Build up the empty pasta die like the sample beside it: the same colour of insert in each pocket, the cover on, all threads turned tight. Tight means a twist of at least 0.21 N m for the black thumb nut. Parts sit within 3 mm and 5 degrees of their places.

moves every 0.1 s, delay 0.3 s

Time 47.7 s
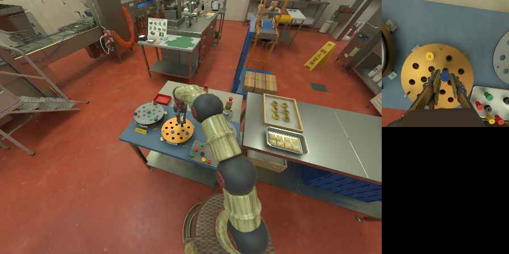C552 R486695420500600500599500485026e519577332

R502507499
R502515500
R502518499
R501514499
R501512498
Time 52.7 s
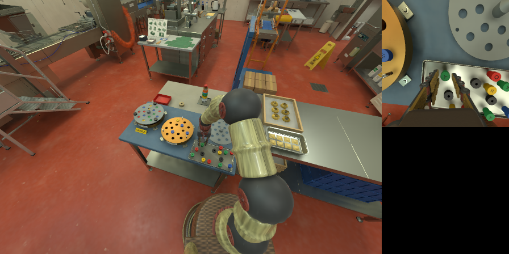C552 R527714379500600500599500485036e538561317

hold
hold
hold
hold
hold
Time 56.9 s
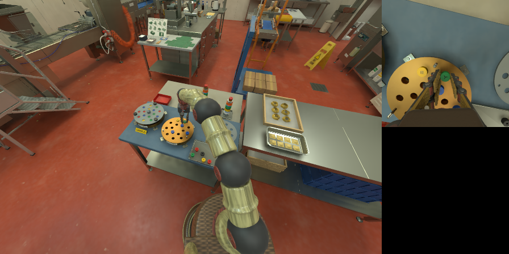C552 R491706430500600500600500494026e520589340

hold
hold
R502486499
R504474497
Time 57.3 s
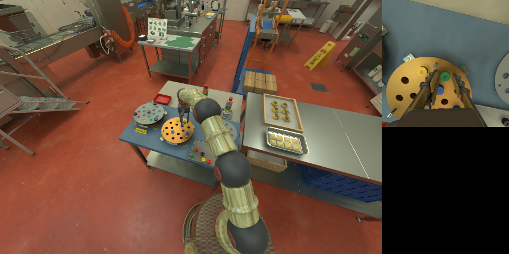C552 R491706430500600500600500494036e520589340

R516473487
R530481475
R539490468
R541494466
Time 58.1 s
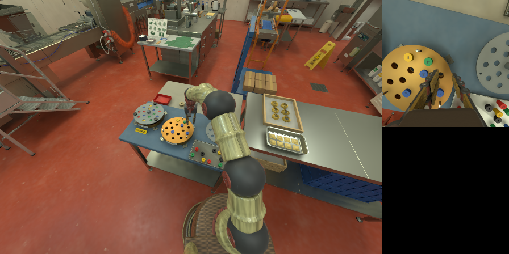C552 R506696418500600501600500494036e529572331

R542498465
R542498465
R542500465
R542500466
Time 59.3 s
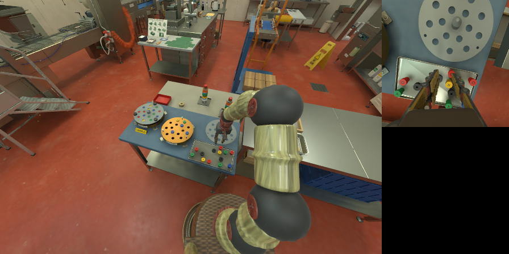C552 R558701375499600501600501494036e554552307

hold
hold
R500506500
R500514501
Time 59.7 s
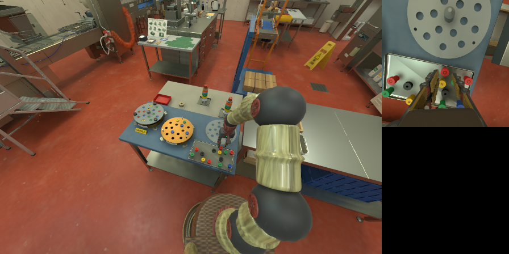C552 R562705371500600500600500494036e556553307

R500516500
R500513500
R500511499
R500509498
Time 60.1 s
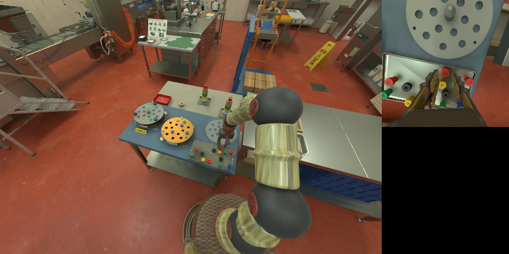C552 R562708372500600500600500493036e556555310

R500504498
hold
hold
R501499500500500500481
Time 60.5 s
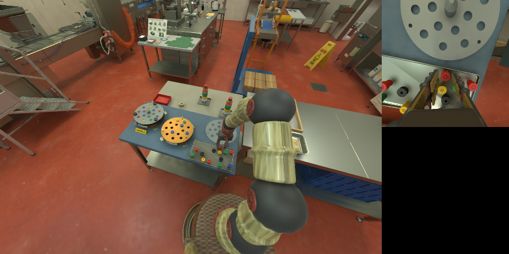C552 R562714372500600500600500493036e556558313

hold
hold
R500499499
hold
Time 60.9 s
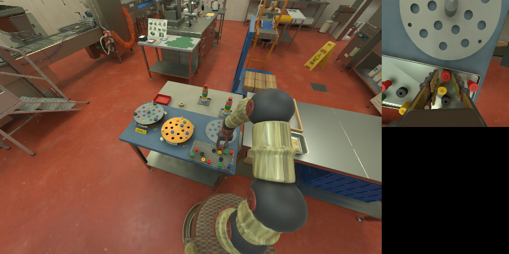C552 R562715372500600500600500493036e556559314

hold
hold
hold
hold
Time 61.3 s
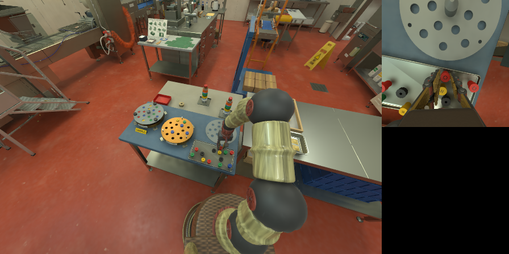C552 R561715372500600500600500493026e556559314

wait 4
R500500499
hold
hold
R499488500
R496476502
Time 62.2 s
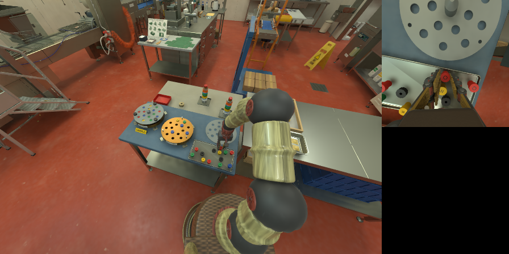C552 R561715372500600500600500493026e556559314

R487465508
R478462514
R469467522
R463476526
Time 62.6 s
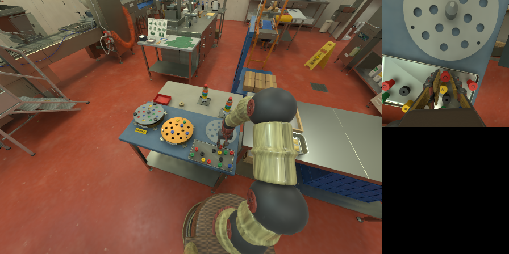C552 R561710372500600500600500494026e555556311

R460484528
R459488528
R459492528
R459494528
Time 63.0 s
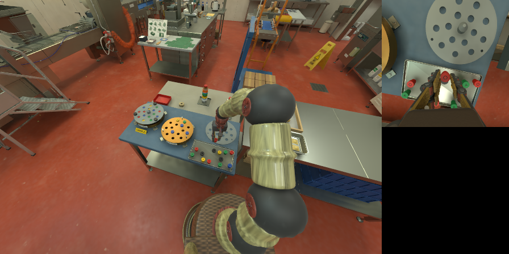C552 R548697382501600500600499493026e549552310

R459497528
R460498529
R460499529
R460499528
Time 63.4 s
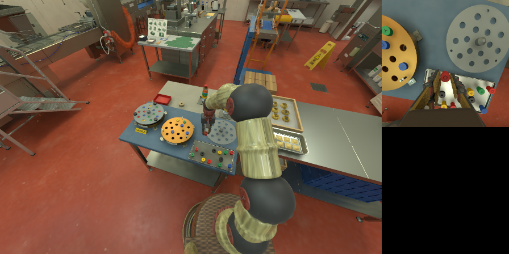C552 R530694394501600499600499494026e541556315

R460500527
R463501525
R472502519
R483503512
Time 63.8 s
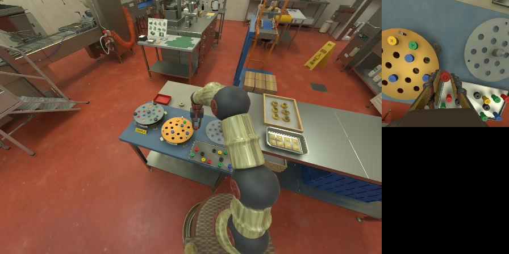C552 R513694407501600499600499494026e532564324

R493501505
hold
hold
hold
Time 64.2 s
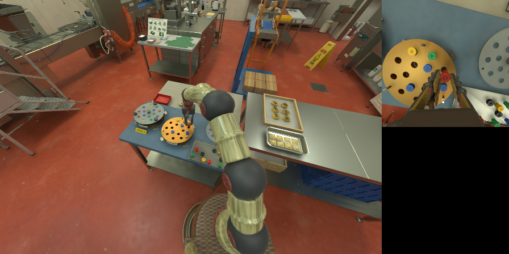C552 R500695416501600499600499494026e526572329

R501507500
R502515501
R502518501
R502514500
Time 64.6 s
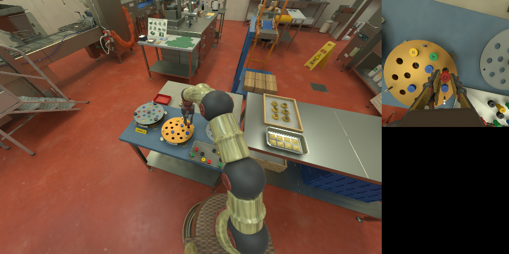C552 R499695417500600500600500494026e525572330

R501511498
R501511498501500501510
R501507499
hold
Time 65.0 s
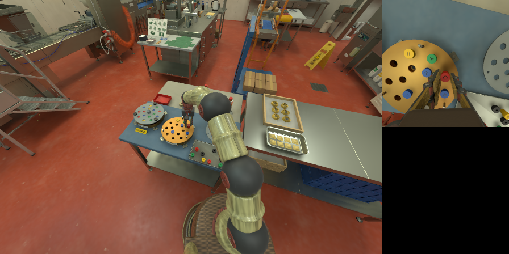C552 R500702417501600499600499494026e525576332

R501498499
hold
hold
hold
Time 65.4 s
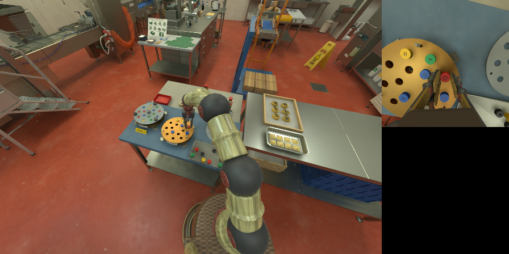C552 R500706417500600500600500494029e525578333

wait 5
R502486498
R506474495500499500500
R518473484500494500500
R530482471500489500500
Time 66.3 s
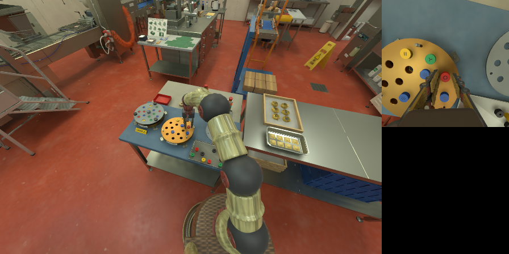C552 R500706417500600500600500494036e525578333

R537490464500486500500
R539495463499486499500
R540499463499486499500
R539499464500485500500
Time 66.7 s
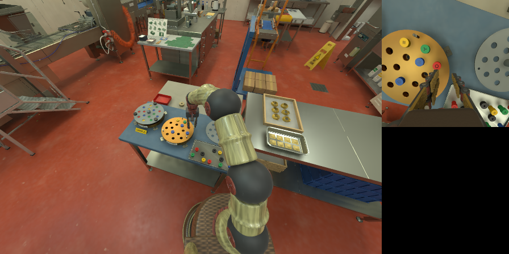C552 R509697409500600501600500505036e530568326

R539499463499485500500
R540498463499485499500
R540499463499485499500
R539500462500486499500
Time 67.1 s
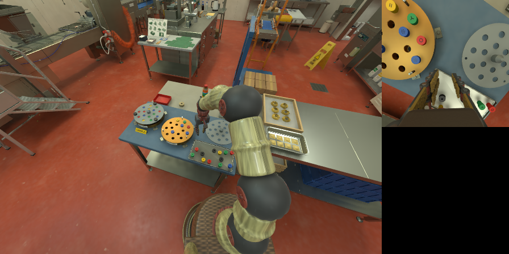C552 R525697393499600501596501527036e538558316

R539501463500486499500
R539503463499485499500
R538508465499486499500
R535512468499488499500
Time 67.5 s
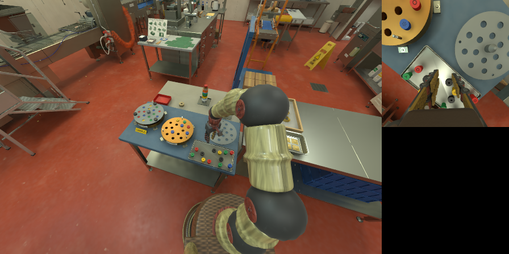C552 R541697377499600501588500547036e545551307

R524515478500491499500
R513515488500495499500
R505509494
hold
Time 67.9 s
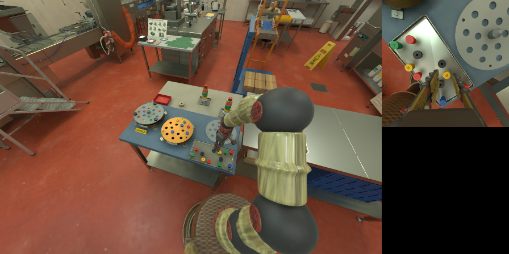C552 R556702363499600500577500564036e552549301

Re501498511
hold
R501499500
R501500500
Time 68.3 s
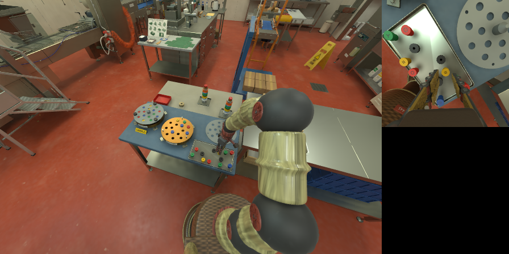C552 R558705361500600500575500566036e554550301

R501507500
R501513501
R501515501
R501513500
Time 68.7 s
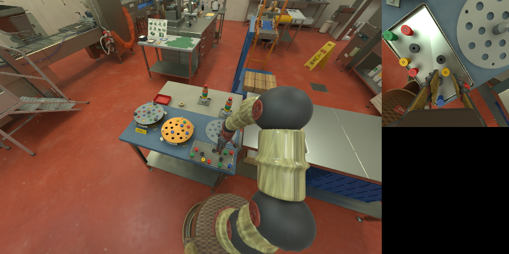C552 R558706361500600500575499566036e554550303

R500512499
R500510498
hold
R501500499
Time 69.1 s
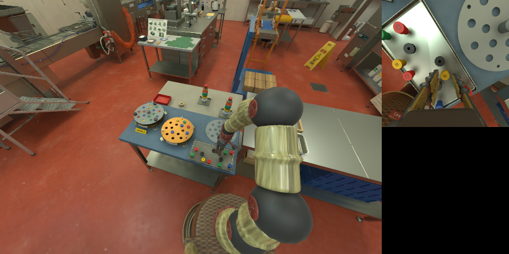C552 R558713362500600500575500566036e554553307

hold
R501499499500500500481
hold
R500499499
hold
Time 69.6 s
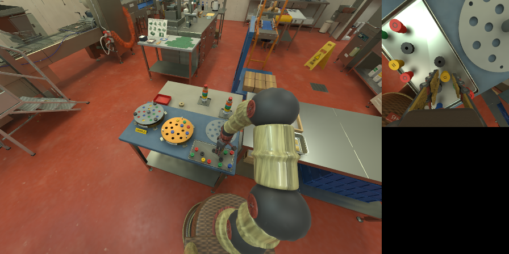C552 R558715362500600500575500566036e554555309

hold
hold
hold
hold
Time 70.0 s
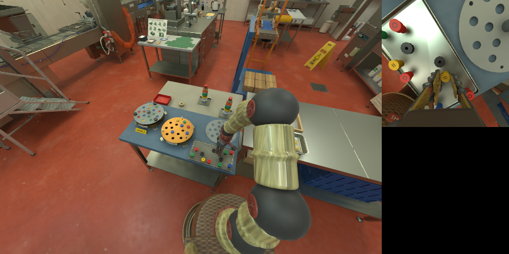C552 R558715362500600500575500566027e554555309

hold
hold
R499486500
R496473503
R487462509
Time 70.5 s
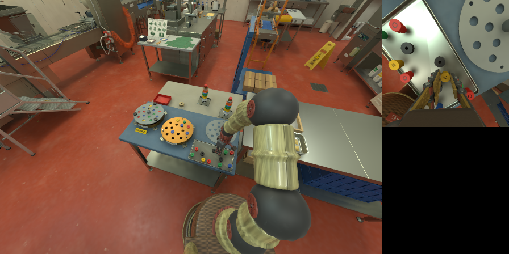C552 R558715362500600500575500566026e554555309

R477461515
R468466524
R462476528
R458485530
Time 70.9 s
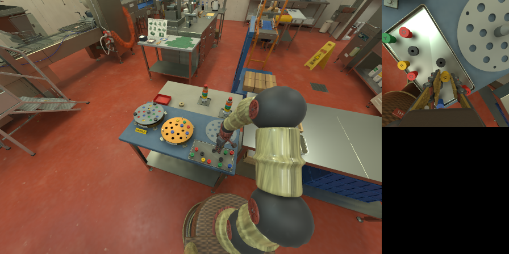C552 R555706364501600500575499566026e552550304

R457490531
R456494530
R457496530
R457498530
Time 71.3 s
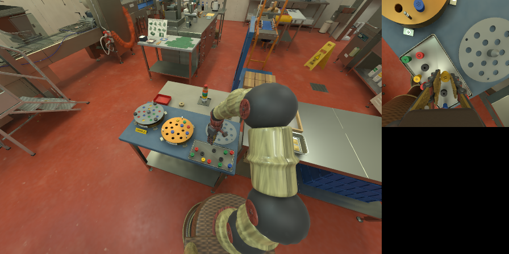C552 R540695376501600500575499566026e545549305

R457498531
R457499531
R457499531
R458499530
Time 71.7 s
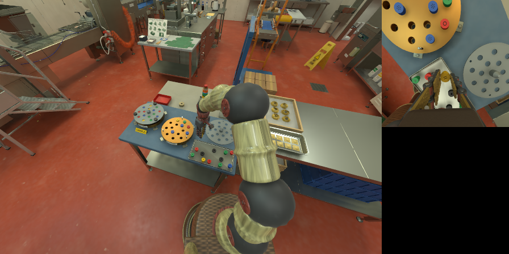C552 R521693389501600499575499566026e536554313

R458498530
R457499530
R457499530
R459500529
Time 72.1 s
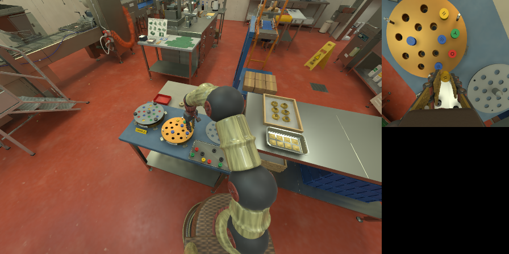C552 R502693403501600499575499566026e527563322

R462501527
R471502521
R481502514
R492500506501500502500
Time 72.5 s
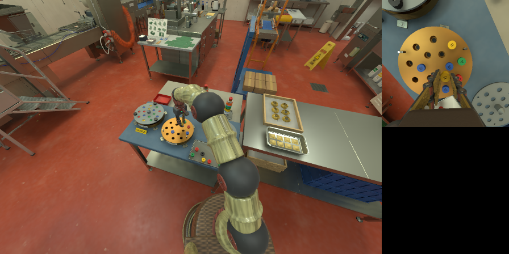C552 R484694417501600499575499566026e517575330

hold
hold
hold
R501503500
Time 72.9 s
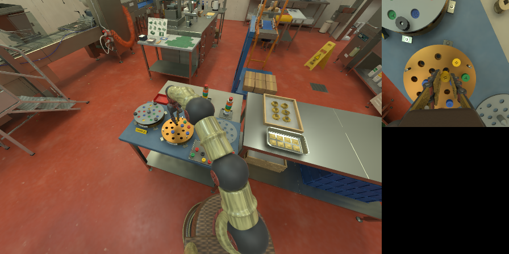C552 R474695423501600500575500566026e513583334

R501507501
R502509501
R502508501
R502509500
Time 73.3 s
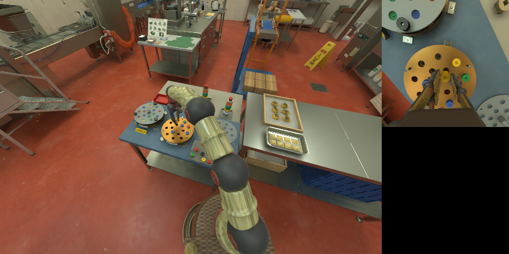C552 R474696424500600500575500566026e513584335

R501511499
R501513498
R501512498500500500510
R501507499
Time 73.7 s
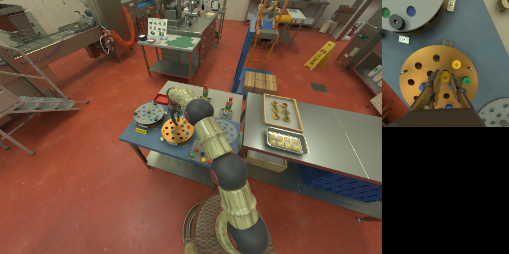C552 R474701425500600500575500566026e512587336

R501501499
hold
hold
hold
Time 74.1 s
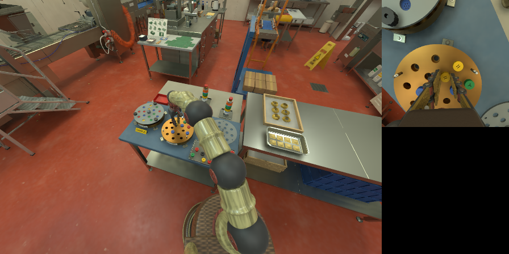C552 R474706425500600500575500566026e512590338

hold
hold
R503486497
R507476495
R521474486
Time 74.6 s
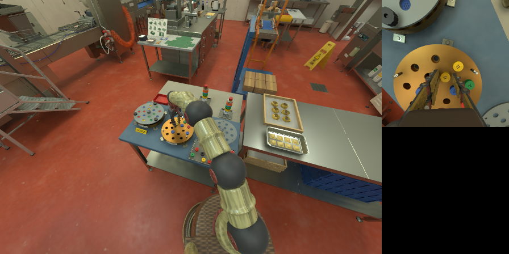C552 R474706425500600500575500566036e512590338

R536482476
R543488472
R544493471
R544498471
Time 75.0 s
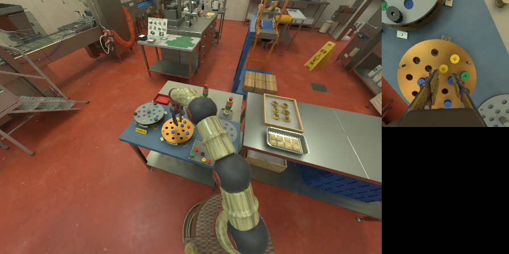C552 R481699420500600500575500566036e515582334

R544499472
R544498471
R545497471
R545498470
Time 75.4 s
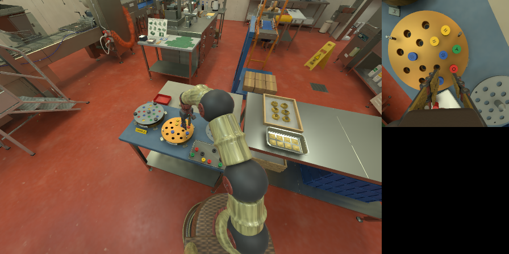C552 R499697409499600500575500566036e524569327

R545498470
R544498471
R544498471
R545499471
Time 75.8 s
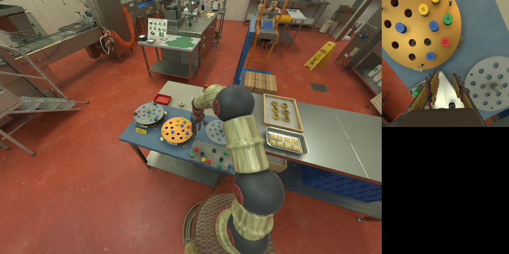C552 R517697396499600500575500566036e534560319

R545500471
R545500471500500499500
R545501471
R544502471
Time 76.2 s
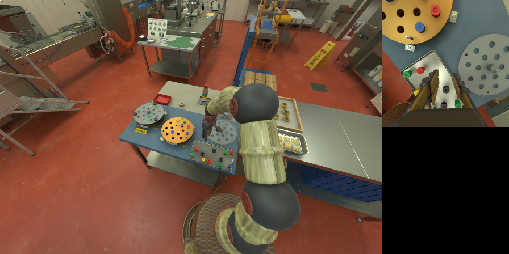C552 R536697384499600500575501566036e543553311

R544504472
R543508472
R539511475
R527513482
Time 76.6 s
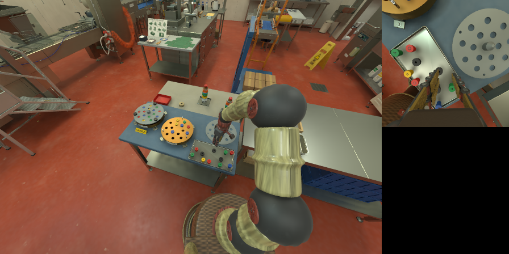C552 R555698372499600501575500566036e551549304

R516513490
R506508496
R501502498
hold
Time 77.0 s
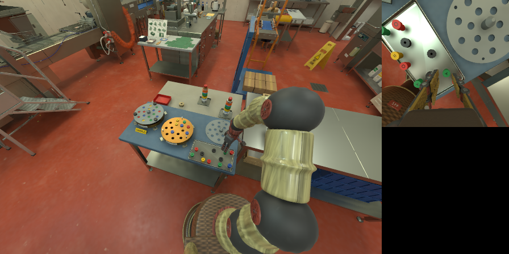C552 R568704363499600501575500566036e558549302

hold
hold
hold
R500499500
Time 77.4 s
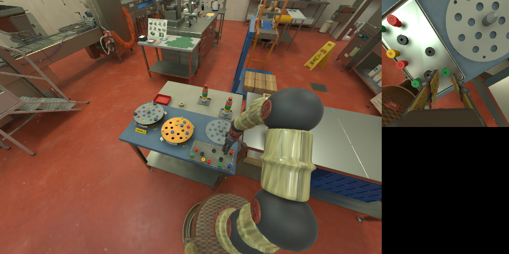C552 R569705362500600500575500566036e559550303

hold
R500499499
Re500500509
hold
hold
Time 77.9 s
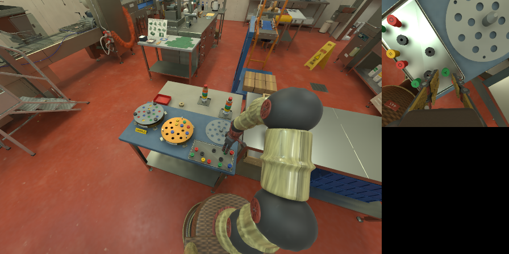C552 R569705362500600500575500566036e559550303

R500506500
R500513500
R500516500
R501514500
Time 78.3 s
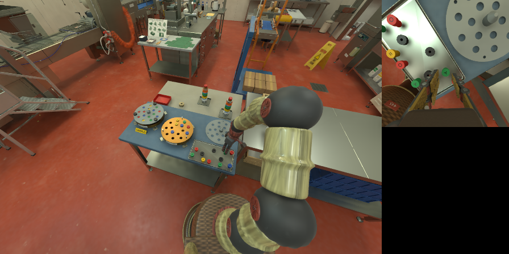C552 R569706362500600500575500566036e559550303

R501511499
R500509499
R500504499
hold
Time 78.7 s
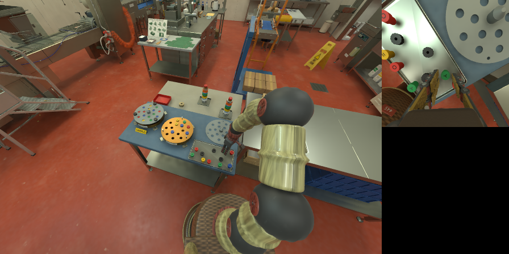C552 R569712362500600500575500566036e560554308

hold
R500499499500500500481
hold
hold
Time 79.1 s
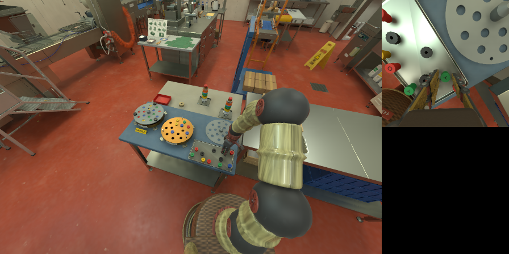C552 R569715362500600500575500566036e560556310

hold
hold
hold
hold
hold
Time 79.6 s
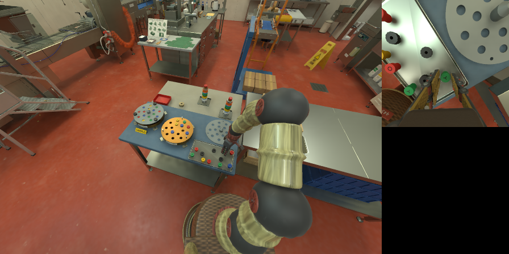C552 R569715362500600500575500566028e560556310

hold
hold
R498487500
R494474502
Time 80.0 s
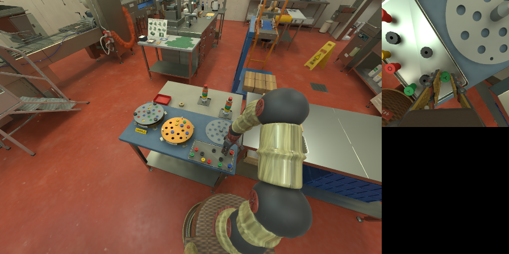C552 R569715362500600500575500566026e560556310

R483464508
R472464514
R462469521
R457478524
